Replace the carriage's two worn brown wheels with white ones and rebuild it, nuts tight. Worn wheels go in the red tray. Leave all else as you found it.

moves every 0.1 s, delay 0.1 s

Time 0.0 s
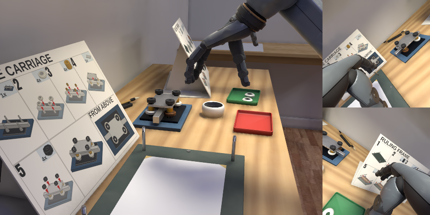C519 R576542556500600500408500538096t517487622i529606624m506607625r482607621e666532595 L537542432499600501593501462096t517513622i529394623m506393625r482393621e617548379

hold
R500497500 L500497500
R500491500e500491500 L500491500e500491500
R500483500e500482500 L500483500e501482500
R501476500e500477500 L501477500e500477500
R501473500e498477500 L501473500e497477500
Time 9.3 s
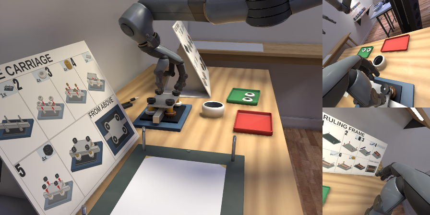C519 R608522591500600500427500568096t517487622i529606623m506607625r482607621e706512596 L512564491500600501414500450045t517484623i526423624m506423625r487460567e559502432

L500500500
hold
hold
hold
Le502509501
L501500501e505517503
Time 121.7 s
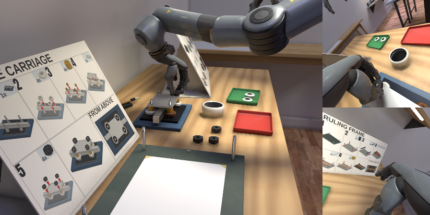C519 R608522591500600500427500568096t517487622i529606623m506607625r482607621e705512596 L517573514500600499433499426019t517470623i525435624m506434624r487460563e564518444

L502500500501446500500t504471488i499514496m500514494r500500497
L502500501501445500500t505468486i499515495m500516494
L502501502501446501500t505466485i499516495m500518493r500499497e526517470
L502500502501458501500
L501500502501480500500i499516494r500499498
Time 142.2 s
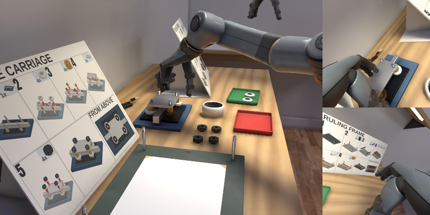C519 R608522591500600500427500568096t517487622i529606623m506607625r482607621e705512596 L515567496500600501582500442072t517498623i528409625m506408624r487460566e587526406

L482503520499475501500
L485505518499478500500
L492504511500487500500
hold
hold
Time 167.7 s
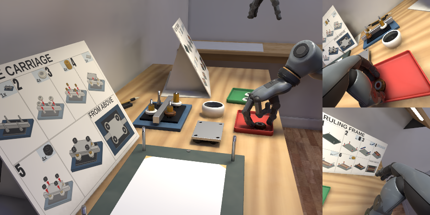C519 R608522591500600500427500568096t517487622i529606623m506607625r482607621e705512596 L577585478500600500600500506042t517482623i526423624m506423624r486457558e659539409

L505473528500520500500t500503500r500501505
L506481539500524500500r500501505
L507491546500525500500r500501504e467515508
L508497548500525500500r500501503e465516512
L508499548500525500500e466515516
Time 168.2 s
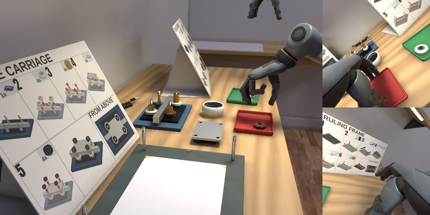C519 R608522591500600500427500568096t517487622i529606623m506607625r482607621e705512596 L581576497500600500594500467050t517487623i527420624m506420624r487459565e648544411

L508500549501525500500e466514520
L508501549501525500500e466512522
L508501549500525499500e466510525
L507500549501524499500e466508528
L507500550501524499500
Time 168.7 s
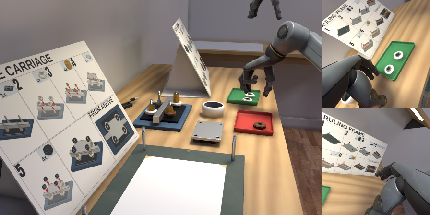C519 R608522591500600500427500568096t517487622i529606623m506607625r482607621e705512596 L586576527500600499566500425050t517487623i527420624m506420624r487460566e626552426

L507501549501525500500
L507501547501524500500
L507502543501521499500
L505504535501518499500
L504506525501513499500
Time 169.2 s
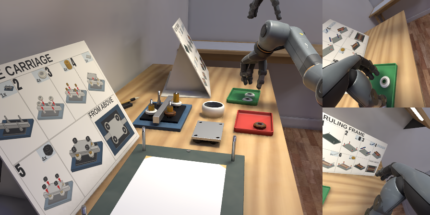C519 R608522591500600500427500568096t517487622i529606623m506607625r482607621e705512596 L590577551500600499529499404050t517487623i527420624m506420624r487460566e610553443

L502504513501507500500
L501501504
hold
hold
L497502498t500497500i500503500m500502500
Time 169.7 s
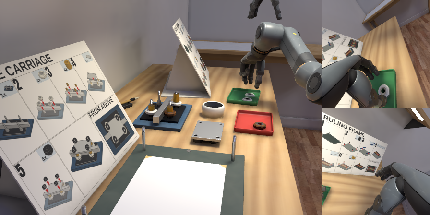C519 R608522591500600500427500568096t517487622i529606623m506607625r482607621e705512596 L590578554500600500522500403050t517487623i527420624m506420624r487460566e608552445

L494506497i500501500m500501500
L496514497t500494500i500503500m500503500r500500499
L498521498t500497500i500503500m500503500r500500501
L500520499t500497500i500502500m500502500r500500499
L500515499t500500501i500502500m500501500r500500501
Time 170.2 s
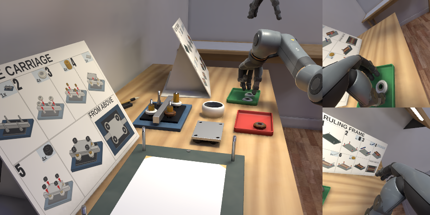C519 R608522591500600500427500568096t517487622i529606623m506607625r482607621e705512596 L589585553500600500523500403041t517482623i526424624m506424624r487460567e609553443

L500508500t500498500m500501500r500500499
Lt500493500i500504500m500503500r500500498
Lt500501500i500501500m500501500r500500501
Lt500502500i500499500r500500501
Li500498500m500499500
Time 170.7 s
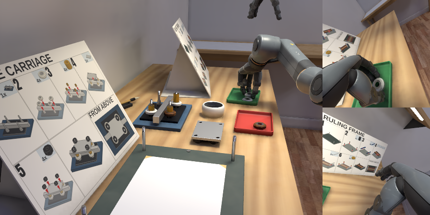C519 R608522591500600500427500568096t517487622i529606623m506607625r482607621e705512596 L589587553500600500523500403036t517479623i526426624m506426624r487460566e609553442

Lt500498500i500503500m500502500
Lt500495500i500505500m500505500
hold
Lt500496500i500504500m500504500
Lt500498500i500501500m500500499
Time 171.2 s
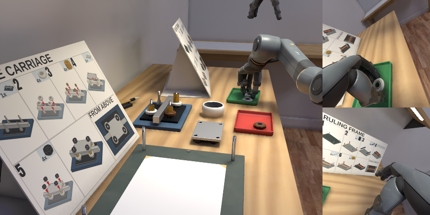C519 R608522591500600500427500568096t517487622i529606623m506607625r482607621e705512596 L589587553500600500523500403032t517478624i526429625m506429624r487460567e609553442

Lt500494498i500502499m500502499r500500498
Lt501489498i500504499m500504499r500500497
Li500505499
L500499500t501490498i500506499m500505499r500500497
L500493500i499507499m500506498r500500497
L500484500t501490498
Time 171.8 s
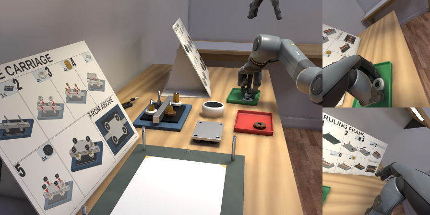C519 R608522591500600500427500568096t517487622i529606623m506607625r482607621e705512596 L589587553500600500523500403029t517475623i526429624m506430624r487460563e609553442

L496471499500502500500r500500497
L490462496499503499500
L478462491499503499500
L466469486500504500500m500505499r500499498
L458480482500504500500
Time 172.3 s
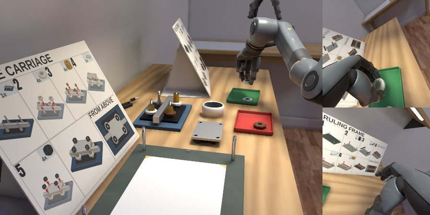C519 R608522591500600500427500568096t517487622i529606623m506607625r482607621e705512596 L584572551500600500519500402029t517476623i526430625m506430624r487460559e603551444

L454490480500504500500
L452496480500503500500r500499499
L451499480500503500500
L451500479500503500500
L451500479500504500500
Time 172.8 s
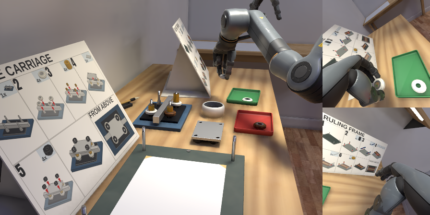C519 R608522591500600500427500568096t517487622i529606623m506607625r482607621e705512596 L559566541500600500512500401029t517476623i526430625m506430624r487458557e592545438

L452500479500504500500e484489497
L452499479500503500500
L452500479500503500500
L451499479500503500500
L452500479500503500500
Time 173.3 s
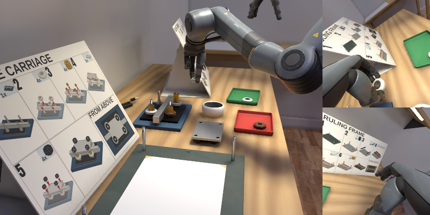C519 R608522591500600500427500568096t517487622i529606623m506607625r482607621e705512596 L530566529500600500504500400029t517476623i526430625m506430624r487458557e580536436

L453500480500504501500
L457500481499503501500
L463501483499502500500
L472502487500502500500
L481503491
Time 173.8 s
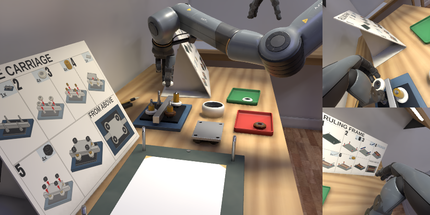C519 R608522591500600500427500568096t517487622i529606623m506607625r482607621e705512596 L507567519501600500497500400029t517476623i526430625m506430624r487458557e571528441

L490502495500501501500
hold
hold
hold
L501501500
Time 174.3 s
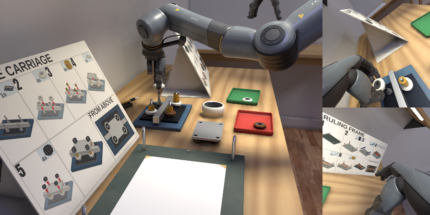C519 R608522591500600500427500568096t517487622i529606623m506607625r482607621e705512596 L503568517500600500496500400029t517476623i526430625m506430624r487458557e570527441

L500504499
L500509499
L500513500
L500515500
L500516500
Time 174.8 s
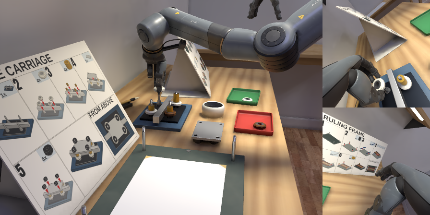C519 R608522591500600500427500568096t517487622i529606623m506607625r482607621e705512596 L503572517500600500496500400029t517476623i526430625m506430624r487458557e571528442

L501515500
L501513500
L501507499
hold
hold
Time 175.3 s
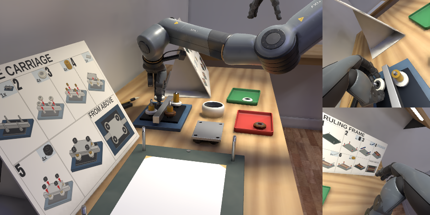C519 R608522591500600500427500568096t517487622i529606623m506607625r482607621e705512596 L503578517500600500496500400029t517476623i526430625m506430624r487458557e572529443

hold
L499500500
L498500501
hold
hold
hold
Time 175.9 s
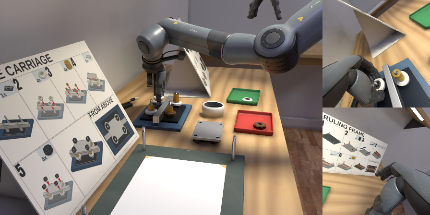C519 R608522591500600500427500568096t517487622i529606623m506607625r482607621e705512596 L503578518500600500496500400029t517476623i526430625m506430624r487458557e572529443

hold
L501500499
L501502499
L500504499
L500505500
L500505500
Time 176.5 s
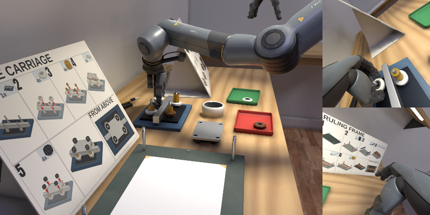C519 R608522591500600500427500568096t517487622i529606623m506607625r482607621e705512596 L503580517500600500496500400029t517476623i526430625m506430624r487458557e572529443

L500505500
L500505500
hold
hold
Lr500499499
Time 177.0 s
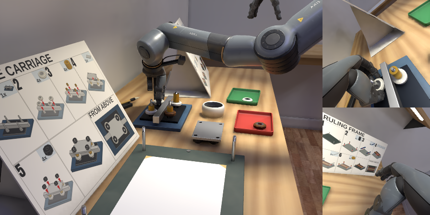C519 R608522591500600500427500568096t517487622i529606623m506607625r482607621e705512596 L503582517500600500496500400029t517476623i526430625m506430624r487458557e572529444

Lt501495499i500503499m500502499
Lt500501500i500499500m500499500r500501500
Lr500501501
Lt500502500i500498500m500498500
Lt500502500i500498500m500498500
L501497500t500503500i500497500m500497500
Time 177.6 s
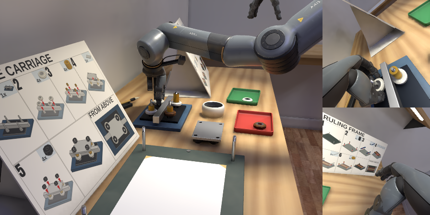C519 R608522591500600500427500568096t517487622i529606623m506607625r482607621e705512596 L503582517500600500496500400033t517478623i526428625m506428624r487458557e572529444

L500479500t500505500i500495500m500495500r500501504
L501462497500501500500r500501505
L506464481500505500500r500502506
L513478463500509499500r500501505
L515490454500510499500r500500504
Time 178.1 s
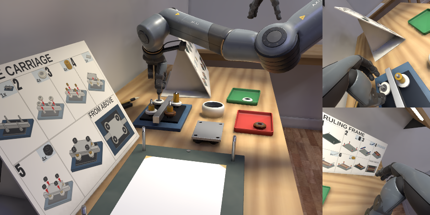C519 R608522592500600500427500568096t517487622i529606623m506607625r482607621e705512596 L505569512499600500491500400043t517483623i526423625m506423624r487460563e572528435

L515498452500510499500
L513503460500509499500
L510505471500507499500r500500501
L506504485
hold
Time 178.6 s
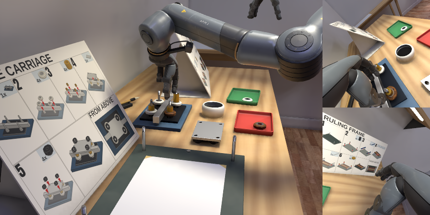C519 R608522591500600500427500568096t517487622i529606623m506607625r482607621e705512596 L511568491500600500476500403044t517483623i526423625m506423624r487460567e577528422

L500500499
hold
L500502500t500498500i500503500m500502500
L500512499t500492500i499508500m500508500
L500521498t500499500i500501500m500501500
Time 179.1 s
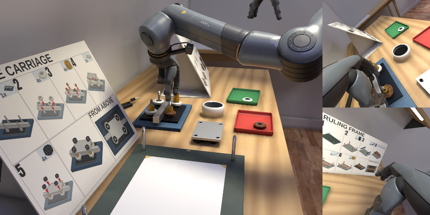C519 R608522591500600500427500568096t517487622i529606623m506607625r482607621e705512596 L511569491500600500476500403042t517482623i526424625m506424624r487460567e577528422

L500522498t500495500i500502500m500502500r500500499
L500518499t500498500i500504500m500503500r500501500
L500510500t500496500r500500501
Lt500496500i500505500m500505500r500500501
Lt500496500i500503500m500504500
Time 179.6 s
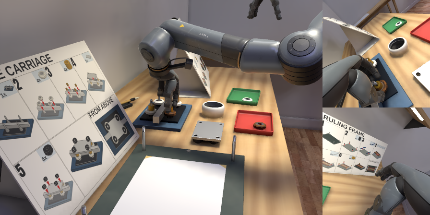C519 R608522591500600500427500568096t517487622i529606623m506607625r482607621e705512596 L511578490500600500476500403030t517477623i526430625m506430624r487460567e578530423

Lm500502500r500500499
Lt500499500i500503500m500502500
Lt500496500i500505500m500505500
Li500505500
Lt500496500i500505500m500505500
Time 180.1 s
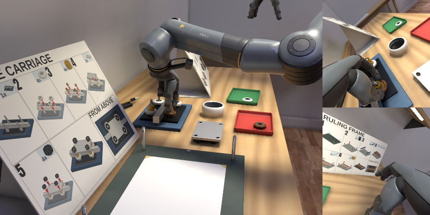C519 R608522591500600500427500568096t517487622i529606623m506607625r482607621e705512596 L511578490500600500476500403019t517472624i525436625m506436624r487460566e578530423

Lt500496500i500504500m500504500
Lt500496500i500501500
Lt500499499i500502499m500501499
Lt500495498i500504498m500502498r500500499
Lt501491497i499506498m500504498r500500497
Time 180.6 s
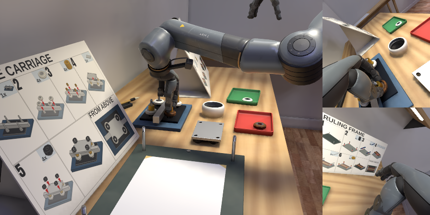C519 R608522591500600500427500568096t517487622i529606623m506607625r482607621e705512596 L511578490500600500476500403013t517469623i525439625m506439624r487460566e578530423

Lt501490497i499506498m500505498
L500498500r500500497
L500492500r500500497
L500485500r500500497
L500478500r500500497
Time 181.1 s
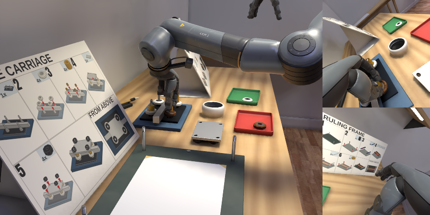C519 R608522591500600500427500568096t517487622i529606623m506607625r482607621e705512596 L511576490500600500476500403011t517467623i525440624m506439624r487460562e578529423

L498474504r500500497
L492478522
L486486542
L483495550r500499499
L484500549
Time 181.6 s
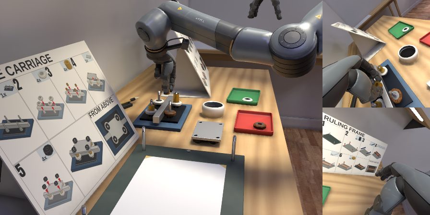C519 R608522591500600500427500568096t517487622i529606623m506607625r482607621e705512596 L507566502500600500476500403010t517467623i525440624m506440624r487460558e571525434

L488504538
L493505525500500501500r500499499
L497503511
L499501503
hold
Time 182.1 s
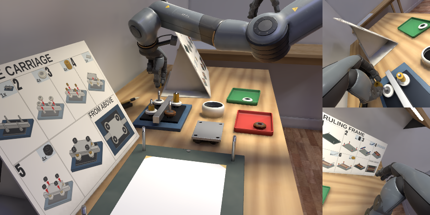C519 R608522591500600500427500568096t517487622i529606623m506607625r482607621e705512596 L503567517500600500475500403010t517467623i525440624m506440624r487458557e567522446

L500500500
hold
L501501500
L502504500
L502509500
L501514500
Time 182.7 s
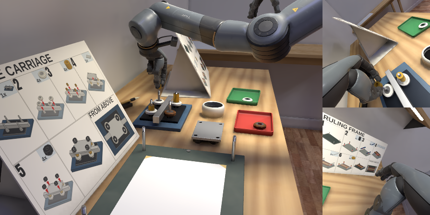C519 R608522591500600500427500568096t517487622i529606623m506607625r482607621e705512596 L503568517500600500476500403010t517467623i525440624m506440624r487458557e567523446

L500516500
L500516500
L500515499
L500513499
L500508500
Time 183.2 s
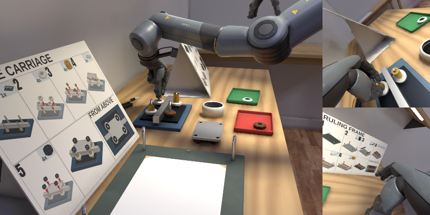C519 R608522591500600500427500568096t517487622i529606623m506607625r482607621e705512596 L503577517500600500476500403010t517467623i525440624m506440624r487458557e568524447

hold
hold
Lt501494499i500504499m500504499r500499499
L500500500500499500500t500498500i500501500m500501500r500499500
Lt500501500i500499500m500499500r500501500
